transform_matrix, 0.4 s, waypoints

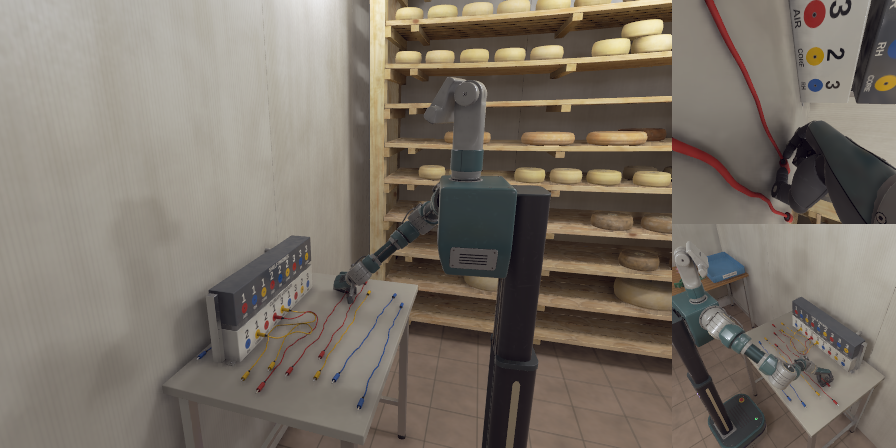R 469 -498 2, -12 -69 -72, 98 -18 0, 5, tips 17 32 106, 18 61 107, 6 44 74, -10 40 66, -22 39 59. Base. Camera 121 1009 733, 24 -93 -27, -97 -25 -2
matrix: 0.129 0.984 -0.122 0.469 0.704 -0.178 -0.688 -0.498 -0.698 0.003 -0.716 0.002; gripper: 0.005; thumb: 0.017 0.032 0.106; index: 0.018 0.061 0.107; middle: 0.006 0.044 0.074; ring: -0.010 0.040 0.066; little: -0.022 0.039 0.059
base: 0.000 0.000 0.000

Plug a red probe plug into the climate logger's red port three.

matrix: 0.127 0.984 -0.124 0.468 0.705 -0.177 -0.687 -0.497 -0.698 0.000 -0.716 0.000; gripper: 0.000; thumb: 0.017 0.035 0.106; index: 0.018 0.057 0.107
